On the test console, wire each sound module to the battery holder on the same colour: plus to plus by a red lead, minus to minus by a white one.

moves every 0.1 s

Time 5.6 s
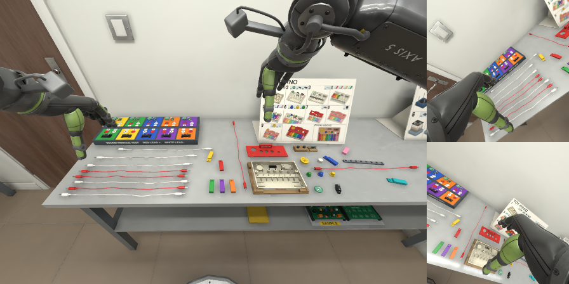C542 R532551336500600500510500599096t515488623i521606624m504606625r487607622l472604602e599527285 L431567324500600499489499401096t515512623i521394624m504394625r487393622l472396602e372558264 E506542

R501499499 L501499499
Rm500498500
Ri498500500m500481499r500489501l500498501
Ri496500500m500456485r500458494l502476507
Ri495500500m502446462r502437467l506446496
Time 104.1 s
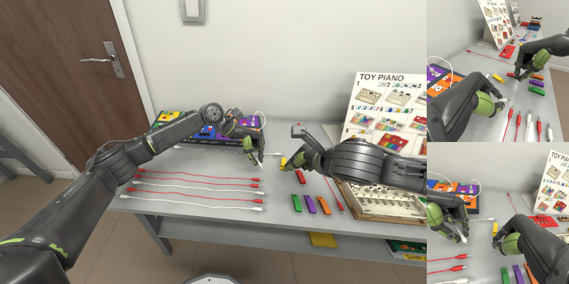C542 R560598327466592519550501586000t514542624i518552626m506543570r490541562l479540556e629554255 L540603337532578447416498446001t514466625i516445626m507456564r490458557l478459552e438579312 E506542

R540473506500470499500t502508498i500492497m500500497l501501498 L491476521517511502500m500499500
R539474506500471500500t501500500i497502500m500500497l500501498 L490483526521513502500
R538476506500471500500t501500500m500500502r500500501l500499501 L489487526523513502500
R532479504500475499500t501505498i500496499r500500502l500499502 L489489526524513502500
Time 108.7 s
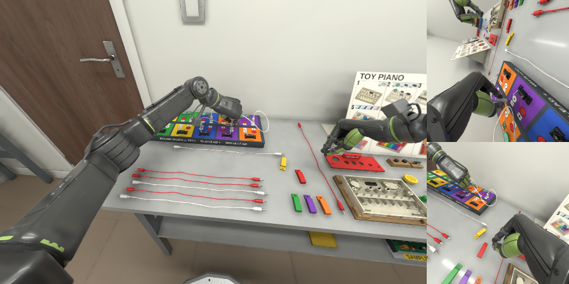C542 R582584329462593499496500600000t513539624i519549625m506544569r490541562l479540556e634553237 L522600384521584551405505531001t513466625i517446626m507455564r490457557l478459552e441570315 E506542

Rm500500499 L498506498498499493500
L499505498499500494500
Rm500500499l500501499 L499503499499500496500
Rt501504499 L499501499
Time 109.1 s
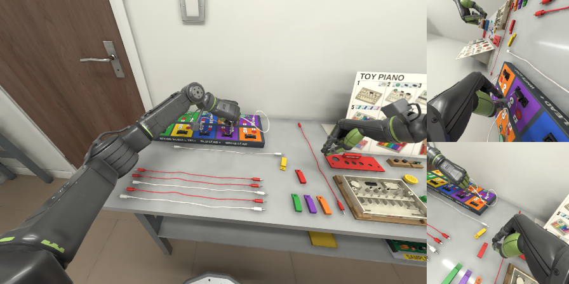C542 R582584329462593499496500600000t513539624i519549625m507544568r490541561l478540555e634553237 L522603384526583549405512530001t513466625i517446626m507455564r490457557l478459552e440575314 E506542

L499501499
Rt501504498 L499502499
L499502499
L499501499
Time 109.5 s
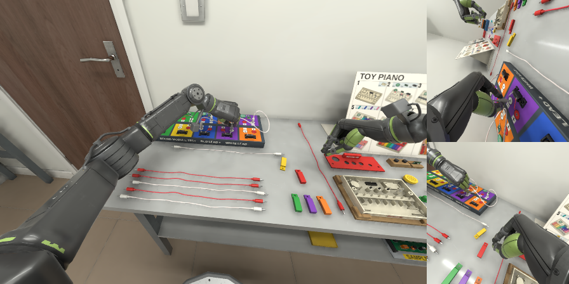C542 R582584329462593499496500600000t513539623i519549625m507544568r490541561l478541555e634553237 L522604383526583549405512530001t513466625i517446626m507455564r490457557l478459552e440575313 E506542

L499500499
Rt501504499i501502500 L499500499
hold
Ri500502500 Lt504490497m500500501
hold
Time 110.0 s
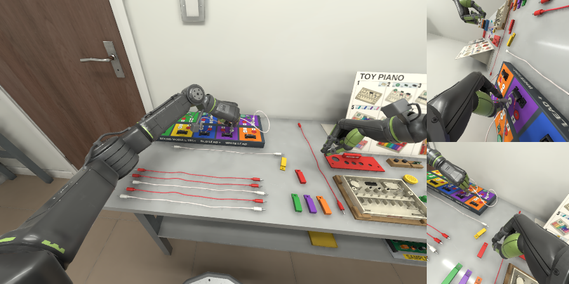C542 R582584330462593499496500600000t513539623i519549625m507544568r490541561l478541555e634553237 L522604383526583549405512530001t513466625i517446626m507455564r490457557l478459552e440575313 E506542

hold
Ri500502500 L500500499502499505500t503489497i501511496
Ri500502500 L501501499503498510500t503486496i502514495m500500499
Ri500502500 L501501499502496508500i502515494r500500499
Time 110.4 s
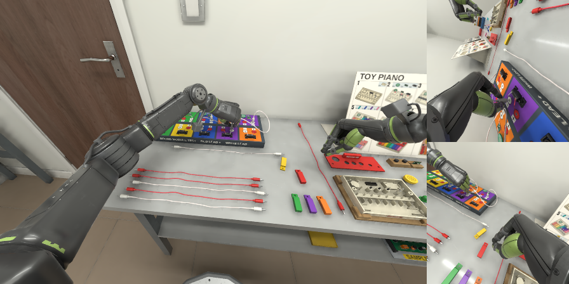C542 R582584330462593499496500600000t513539623i519549625m507544568r490541561l478541555e634553237 L523604383520584551404505529001t514466625i517446626m507455564r490457557l478459552e440574314 E506542

R499499500i500502500 L499501499501495503500l500499499
L498502499500495500500t503484495i502516494m500500499
Rt500503499 L498502500500495500500t503481494i503518493
Lt504479492i504521491
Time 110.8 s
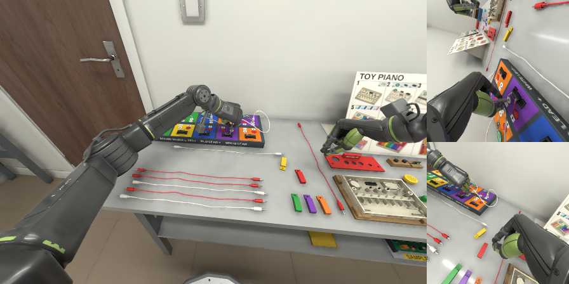C542 R582584330462593499496500600000t513539623i519549625m507544568r490541561l478541555e634553238 L523604383514584553402502522000t513465625i516446626m507455563r490457556l478458551e440573314 E506542

Lt505477491i505524489
Lt505475490i505527487
Lt505472488i506529485
L498501499500499500500
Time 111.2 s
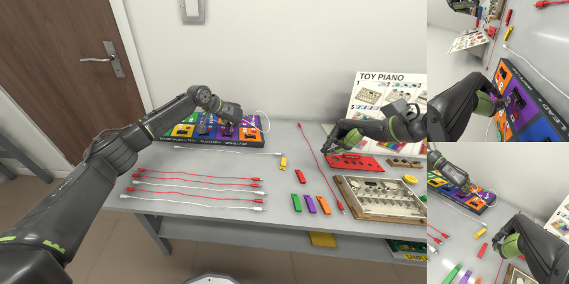C542 R582584330462593499496500600000t513538623i519549625m507544568r490541561l478541555e634553238 L523604384513583553402502521000t513465624i516446626m507455563r490457556l478458551e439573314 E506542

L498502499500494500500
L498503499499489500500
L498504499499486500500e495497500
Ri500502500 L498505500500487500500
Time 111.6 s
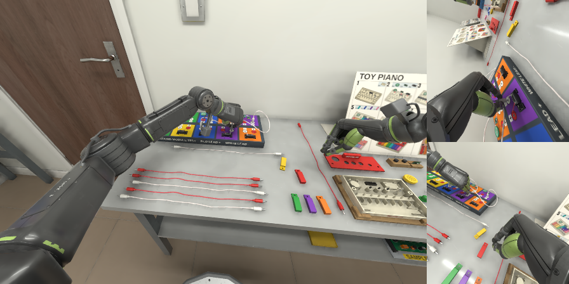C542 R582584330462593499496500600000t513538623i519549625m507544568r490541561l478541555e634553238 L523605383506584554400502508000t513465624i516446626m507455563r490457556l478458551e438573314 E506542

Ri500502500 L498504500500491500500
Ri500502500
Ri500502500
Ri500502500
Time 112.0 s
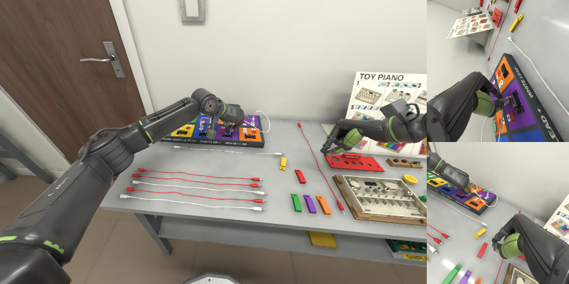C542 R582584330462593499496500600000t513538623i519549625m507544568r490541561l478541555e633553238 L523605383503583555400503500000t513465624i516446626m507455563r490457556l478458551e437572314 E506542

Rt501504499i500502500 L497502500500501501500t506471488i506530485
Ri500502500 L496503501500506501500t506470487i506531484
Ri500502500 L496503501500511501500
Ri500502500 L496504502499514500500
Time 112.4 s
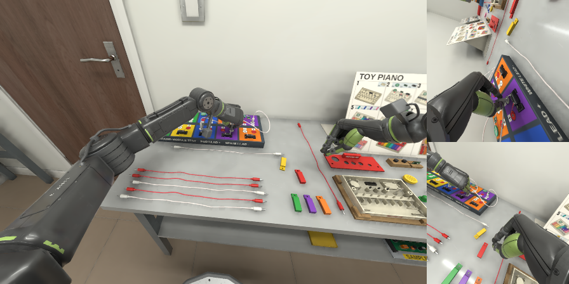C542 R582584330462593499496500600000t513539623i519549625m507544568r490541561l478541555e633553238 L523605384508583555401502511000t513464624i516446626m507455563r490457556l478458551e438573314 E506542

Ri500502500 L495504502499515500500
Ri500502500 L495504501500516501500
Ri500502500 L495504501500515501500
Ri500502500 L496504501500510500500
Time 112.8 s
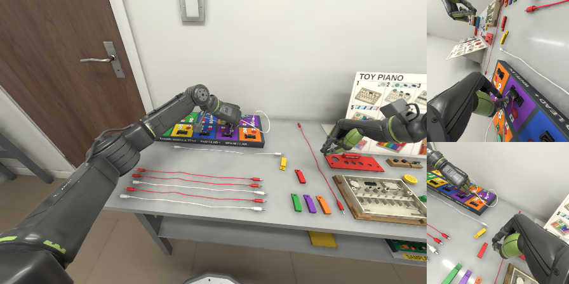C542 R582584330462593499496500600000t513539623i519549625m507544568r490541561l478541555e633553238 L522606384520584551405502532000t513464624i516446626m507455563r490457556l478458551e441573314 E506542

Ri500502500 L497504501
Rt501503499i500502500
Ri500502500
Ri500502500 L497504501500501501500t507469485i507533481
Ri500502500 L495506502500506501500t507467484i507535480
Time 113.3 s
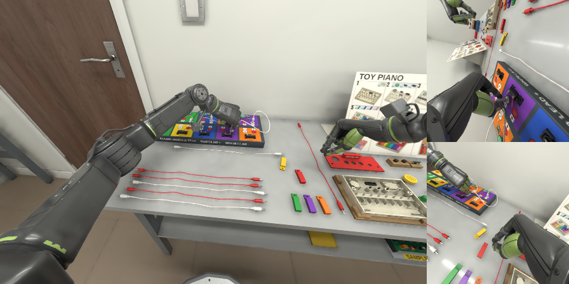C542 R582584330462593499496500600000t513538623i519549625m507544568r490541561l478541555e633553238 L522606384521583551406502535000t513464624i516446626m507455563r490457556l478458551e442573314 E506542

Ri500502500 L494509502500513501500
Ri500502500 L494511503500516501500
Ri500502500 L494512503500516501500
Ri500502500 L494512503500510501500
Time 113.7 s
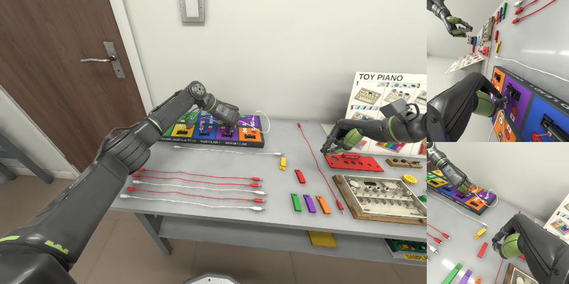C542 R582584330462593499496500600000t513538623i519549625m507544568r490541561l478541555e633553239 L522608384531583545416502554000t513464624i516446626m507455563r490457556l478458551e449571315 E506542

Ri500502500
Ri500502500
Ri500502500
Ri500502500 Lt505475490i505527487
Ri500502500 L497505502t502491498i502510497
Ri500502500 L498503501t500501500i500499500
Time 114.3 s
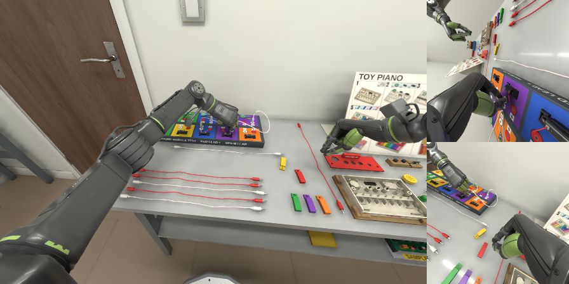C542 R582584330462593499496500600000t513538623i519549625m507544568r490541561l478541555e633553238 L522608384533583545417502556000t513464624i516445626m507455563r490457556l478458551e450570315 E506542

Ri500502500 L498500499t500503500i499498500
Ri500502500 L498495496t500505499i499496499
Ri500502500 L495483491t502510500i499490498m500502503r500501502l501502504
Ri500502500 L491471485t502505500m500501504r500502506l500501503e476494502
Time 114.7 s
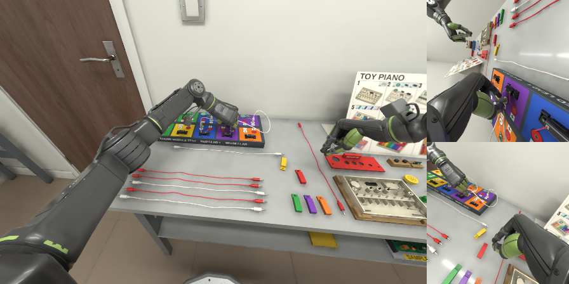C542 R582585330462593498496500600000t513538623i519549625m507544568r490541561l478541555e633553237 L521605382532584545417502556008t513470624i515439626m507456564r490458557l478459552e447571314 E506542

Ri500502500 L489462483i500495500m500501507r500502506l501502505e474489501
Ri500502500 L489461484t501499500m500500506r500500502l500500503e480487501
Ri500502500 L493474489i500502500m500500503r500500502l500500503
Ri500502500 L497490496m499500502r500500502l500500502
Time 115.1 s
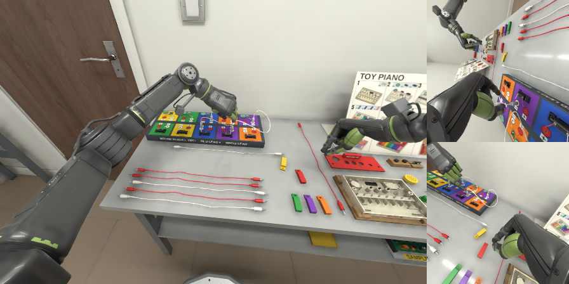C542 R582584330462593499496500600000t513538623i519549625m507544568r490541561l478541555e634553238 L517591377532583545417501556012t515472624i515434626m507457571r490459562l478460557e437566315 E506542

Ri500502500 Lt500499500m499500502
Ri500502500 Lr500500502l501500501
R494499499 L496498498499499499500t500496500i500504500m500500503r500500503l501501502
R473501500500501501500t501499499i500506501m500500501r500500501l501499501 L483495496494492498500
